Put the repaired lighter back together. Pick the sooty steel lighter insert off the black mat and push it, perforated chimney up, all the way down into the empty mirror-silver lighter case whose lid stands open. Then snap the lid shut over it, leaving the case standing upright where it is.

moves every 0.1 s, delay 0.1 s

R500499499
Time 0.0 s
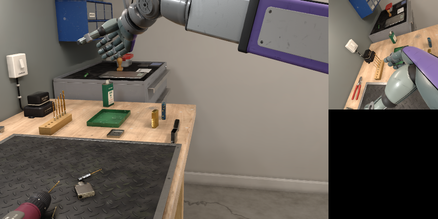C517 R453517452410544507518521596093t515490622i521603619m504605623r487605619l472601598e514497406

Rm500499500
Ri498500500m500485501r500493502l500498501
Ri496500500m500461494r500464501l501481507
Ri495500500m501443477r501442485l504457503
Rm502451466r503441464l509441481
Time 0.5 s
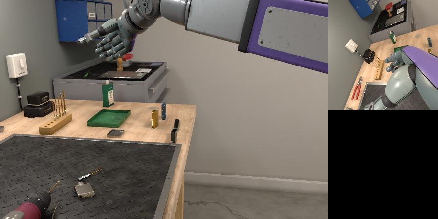C517 R453517452410544507518521596079t515490622i517603619m504564616r487568620l473580605e514497406

Rm502473472r504464463l509454467
Rm501490485r502486474
Rm501497494l503494489
Rr501499495l502498495
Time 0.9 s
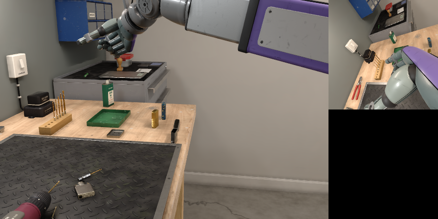C517 R453517452410544507518521596065t515490622i516603619m506537589r491532582l481534574e514497406

R500498501501500501500t500504500i500497501r501499497l501499497
R498496503503500501500t500508500i499494502
R494492506507500502500t500510500i499491502r500500498
R491487510511500504500t500510500i500490502
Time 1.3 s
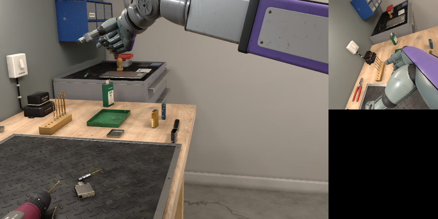C517 R452515454410542509517517597054t515498622i515597620m507536587r492531579l482532571e513497407

R488484512514499505500t500510500i500491502
R485481512516498505500t500511500i500495501
R483480510517497506500t500510500i500495501
R483480506518496506500t500507500i500493501
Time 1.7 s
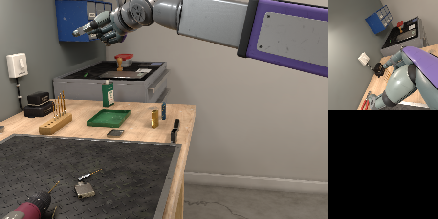C517 R445507459407532515514496599037t515510622i515588622m507536587r492532578l482532571e509500410

R482482502518494505500t500505500i500495501
R481484499517493504500i500495500
R480486495516492504500t500497500i500496500
R480488491516490503500t500498500
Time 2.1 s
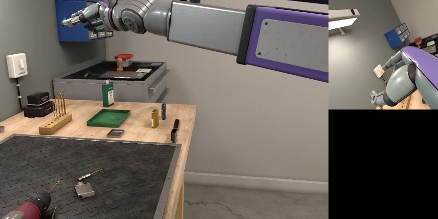C517 R437500459404523512505471596029t515514622i515581623m507536587r492532578l482532571e505503413

R482491490514490502500
R486494491512492501500t500506499i500493500m500499499r500499499l501500499
R488497490510492501500t500502500i499500500m499500500r499500500l501500500
R487498488510491500500i500502500
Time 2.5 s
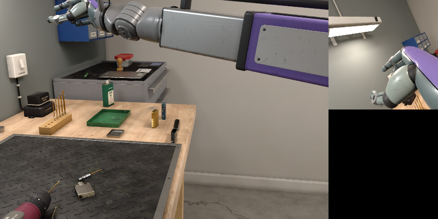C517 R429498455402520504494454588025t515516622i515577623m506536586r491531578l482532570e501506415

R484501484511489498500
R482505481512487497500
R482508479512486497500r500500499
R484510478512485497500
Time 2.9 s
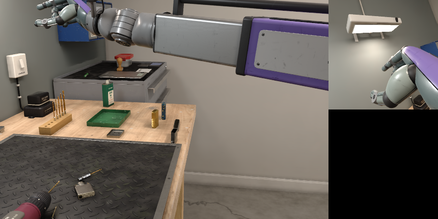C517 R423499448403523492480441578028t515515622i515580623m506536587r491532578l482532570e498508417

R485512478512485496500
R487516477511485495500
R488519477510485494500
R490521477510485493500
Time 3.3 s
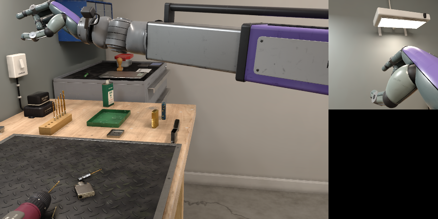C517 R416507437409534474458431558028t515515622i516580623m506536587r491532578l482532570e493513421

R492523478510485492500
R494525478509485492500
R496527479508485491500
R499529480508485490500
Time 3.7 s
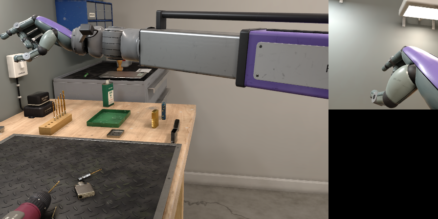C517 R413519427422549462439431537028t515515622i516580623m506536587r491532578l482532570e490517424

R501530481508486490500
R503530482507486490500
R505531483507485489500
R507532485506486488500
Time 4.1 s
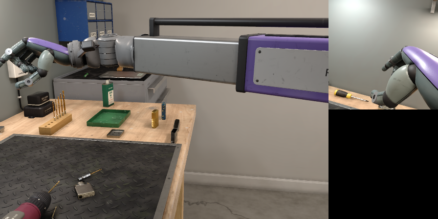C517 R414532420437562454425437518028t515515622i516580623m506536587r491532578l482532570e487519426

R509532487506486488500
R511532488506486487500
R513532490506487487500
R516532491505487487500
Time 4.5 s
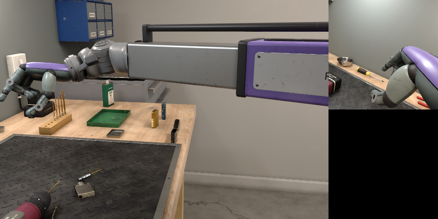C517 R419547414459576449413451497028t515515622i516580623m506536587r491532578l482532570e484523428

R517531492505487487500
R519530494505487486500
R520528495504488485500
R522528497504488485500
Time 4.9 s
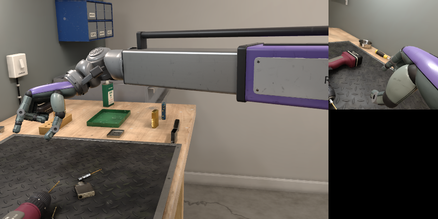C517 R429563411489586450407473475028t515515622i516580623m506536587r491532578l482532570e480528431

R523526498504488485500
R522523499504489486500
R520520500503490487500
R517516501502492490500
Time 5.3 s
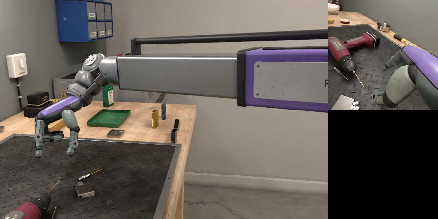C517 R438573411511588454408491461028t515515622i516580623m506536587r491532578l482532570e477531433

R512510501502495493500
R507504500501497496500
R503501499
hold
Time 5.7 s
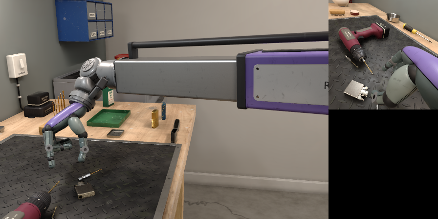C517 R443577411523587457411500454028t515515622i516580623m506536587r491532578l482532570e476533434

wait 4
R501498498
hold
hold
hold
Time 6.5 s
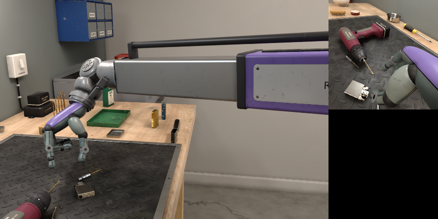C517 R443577411523587457411500454028t515515622i516580623m506536587r491532578l482532570e476533434

R503501497
R507503495
R513507491501501499500
R517510488
R519512486
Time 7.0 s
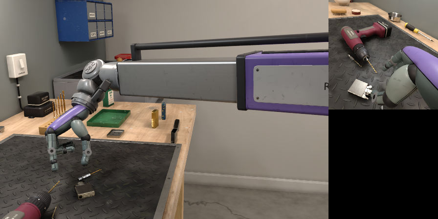C517 R447580409523587457411501455028t515515622i516580623m506536587r491532578l482532570e480535430

R517513487500501500500
R512513490
R506512494
R502511497
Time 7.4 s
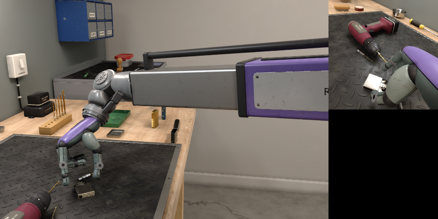C517 R453586404522587457410501456028t515515622i516580623m506536587r491532578l482532570e486540426

R500509498
R500506499
R500503499
hold
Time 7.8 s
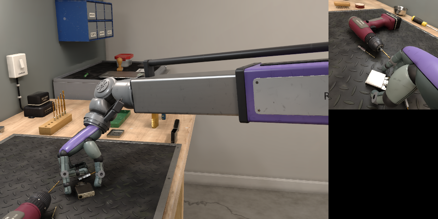C517 R453589404523587457410502456028t516515622i516580623m506536587r491532578l482532570e486543426

R500501499
Rt499500500
hold
Rt499501500i500499500
R501499500t499504500i500496500
R501498501
R500498501i499496500
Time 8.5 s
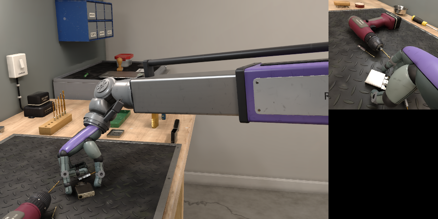C517 R453589404523587457410502456024t515517622i516577623m506536587r491532578l482532570e486543426

Ri499495500
Rt500501500i500494500
Rt500502500i500493500
Rt500504500i500493500
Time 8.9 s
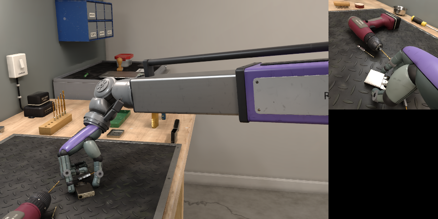C517 R453589404523587457410502456020t515519622i515571623m506536587r491532578l482532570e485543426

Rt500505500i501493499
Rt500503499i500495499
Rt501512497i502487498m501499497r500499497l501500498
Rt502521494i503479495m501498496r501499496l502499496
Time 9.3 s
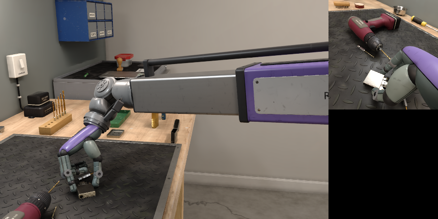C517 R453589404523587457410501456016t515520622i515567623m506536586r491531578l482532570e486543426

Rt502524493i504477494m501498496r501499496
Rt502525492i504476493m500498496r500499496l502499496
Rm500498496r500499496l501499496
R501496500m500499496r500499496l501499496
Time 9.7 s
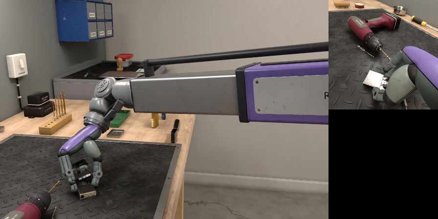C517 R453589404523587457410501456013t515522622i517566623m507533581r492530573l483531564e486543426

R501492500t503524493m500499496r500499496l501500496
R501488502501500501500m500499496r500499496l501500497
R501484506502500503500t504524493m500499496r500499496l501500497
R502482514503499506500m500499496r500499496
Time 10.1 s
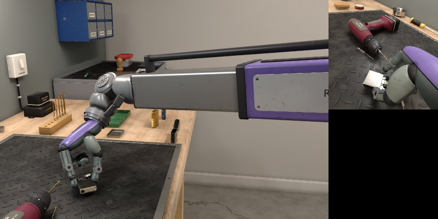C517 R453585405521588458410501456013t514522622i518566623m507532576r492529569l484530560e486540427

R503483522505498508500m500499496r500500496l500501498
R505485532507497511500
R508487539509496514500t504524493m500501498r500500497l500501499
R511489543510495515500
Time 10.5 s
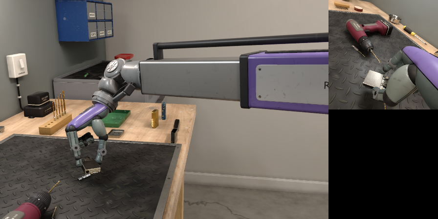C517 R454578419507594468413490452012t515521622i518566623m507532572r492529565l483531557e492532436

R514489544511494514500m500501498r500500497
R516489543512494513500
R519490543512493513500
R522491542512492513500
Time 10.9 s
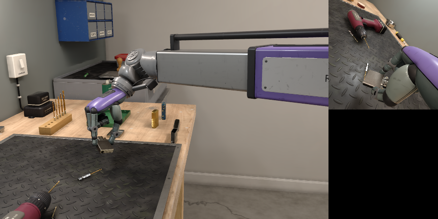C517 R460574437491598482420482443013t516521622i518566623m507533570r492529564l483531556e500529445

R525491540512492512500
R528490539511491512500
R530491537511490511500
R532492534511490510500
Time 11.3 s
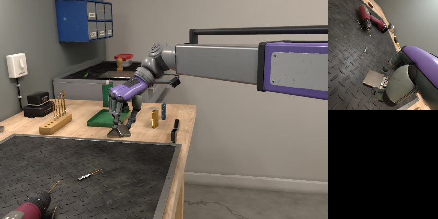C517 R472570458472596498434479428013t516521622i518566623m507533570r492529564l483531556e517526461

R534492531511489510500
R535493529510488510500t504524492i501476493
R537494526510487510500
R539494522509487510500
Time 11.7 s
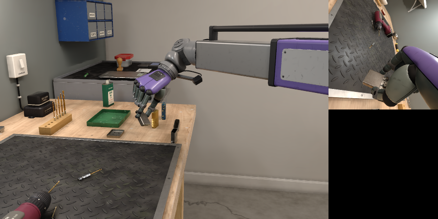C517 R486567471456590506451482415013t518522622i515567623m507533570r492529564l483531556e532525472

R538495518508487509500
R535496515506488508500
R530497510505489507500t500523493
R522497505503492505500
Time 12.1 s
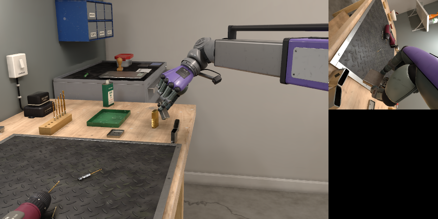C517 R501565479443582505470485406012t519522622i515567623m507533570r492529564l483531556e545525480

R514498502502495503500
R507499501
R501499499500499500500
hold
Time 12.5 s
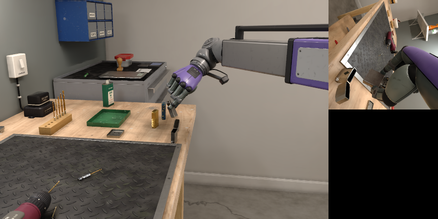C517 R505565480441580504475486404012t518522622i515567623m507533570r492529564l483531556e549525482

Rt499523493i504475493
R500499499
hold
R500500498
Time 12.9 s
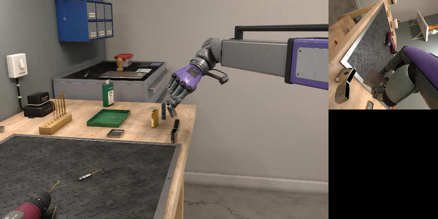C517 R505565480441580504475486404012t517522622i515567623m507533570r492529564l483531556e548525482

R500501498501500500500
R500504497502499500500
R500506497502499500500
R500508496503499500500
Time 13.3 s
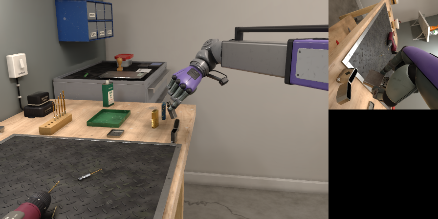C517 R505567479441580505476488404012t517522622i515567623m507533570r492529564l483531556e548527481

R500510496504499500500
R500511496504499500500
R500510496503499501500
R500507497503499501500
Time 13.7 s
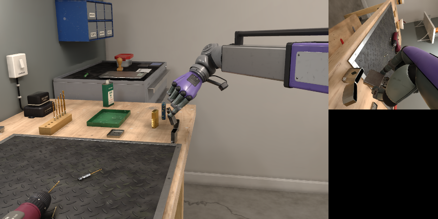C517 R505572478440580508477492403013t517522622i515567623m507533570r492529564l483531556e548530479

R500504497
R500502498
Rt500523493
hold
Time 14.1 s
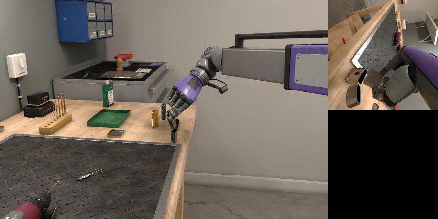C517 R505573478440579509478494403013t516522622i515567623m507533570r492529564l483531556e548531478

hold
R500501499498500499500
R500504499495500498500
R500504500
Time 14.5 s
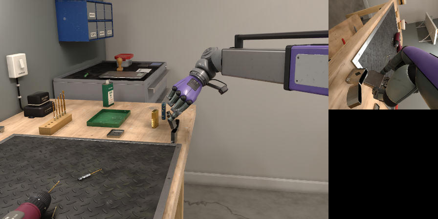C517 R505574478441580506478491403012t515522622i515567623m507533570r492529564l483531556e548532479

R500503500
hold
R499500500
hold
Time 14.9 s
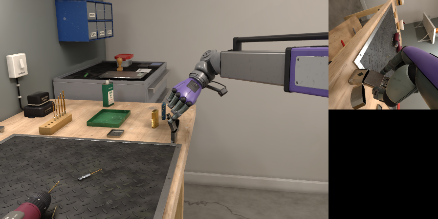C517 R505575478441581505478490403012t515522622i515567623m507533570r492529564l483531556e548533480

R498500501
hold
R499499500500500501500
R502499498503499505500
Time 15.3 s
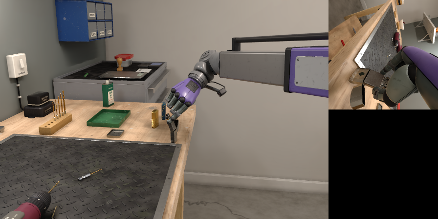C517 R504575479441580505478490403013t515522622i515567623m507533570r492529564l483531556e547534481

R504500497506499510500
R505501495508499512500
R505501495508498512500
R505501496508499512500
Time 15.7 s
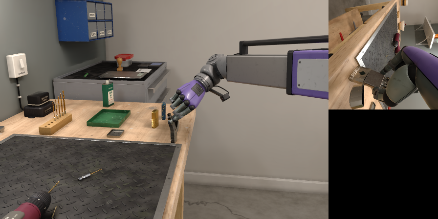C517 R506576478428569511481496402013t515522622i515567623m507533570r492529564l483531556e554537477

R505501497507499512500
R504502496507499510500
R504503496506499509500
R503502497505500508500
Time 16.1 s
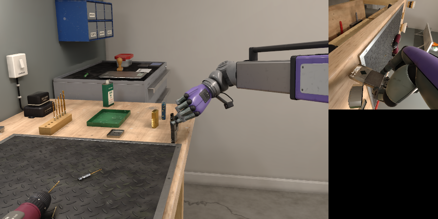C517 R507576477418555516482503402012t515522622i515567623m507533570r492529564l483531556e560541473

R502502498505500506500
R501501498503500503500
hold
R500500499
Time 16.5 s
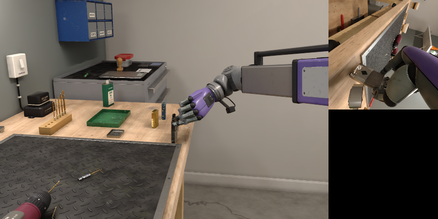C517 R508577477415549519482506402012t515522622i515567623m507533570r492529564l483531556e562543471

hold
hold
hold
R499499498
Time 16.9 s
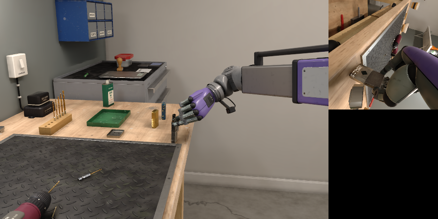C517 R508577477415550519482506402012t515522622i515567623m507533570r492529564l483531556e562543471

R498499498
hold
hold
hold
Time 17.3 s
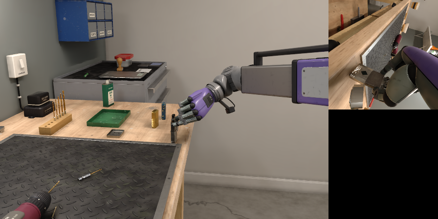C517 R508577476415550519482506402013t515522622i515567623m507533570r492529564l483531556e562543471

R500501499
R500502499
R500502499
R500503499
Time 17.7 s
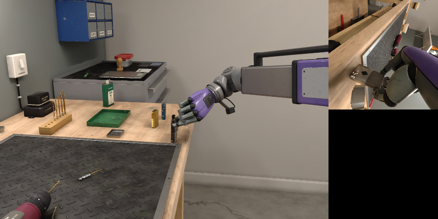C517 R508578476415549519482506402012t514522622i515567623m507533570r492529564l483531556e562543471

R500503499
R499503499
Rt504522494
hold
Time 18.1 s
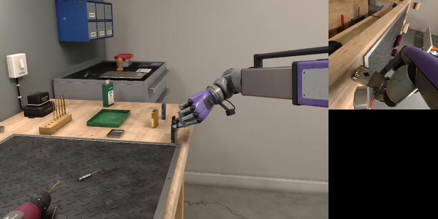C517 R508579476415549519482506402012t514522622i515567623m507533570r492529564l483531556e562545471

hold
R500501499t501512497i502487497r500500499
Rt499500500i500501500r500500499
Rr499500500
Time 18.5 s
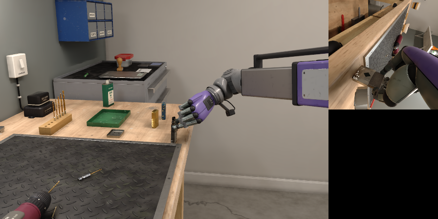C517 R508579476415550519482506402014t514521622i515568623m507533570r493529564l483531556e562545471

Rt500499500i500501500r499500500
Rr500500499
R499499499t500499500i500501500r500500499
R499498499t500496500i500505500m500500501r500500501l500500501
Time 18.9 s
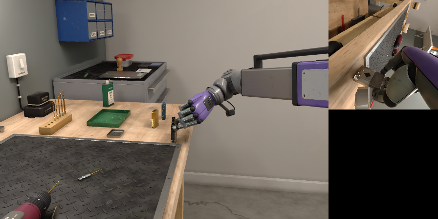C517 R508579476415550519482506402016t514519622i515569623m507533570r492529564l483531556e562545471

R499496499t501493500i500510500m500502505r500501507l500500502
R500492499t501493500i500510500m500502510r500501505l499501507
R499488499t501497500m500500509r499502509l500501507
R498485500t500501500m500502509r499502508l500501510
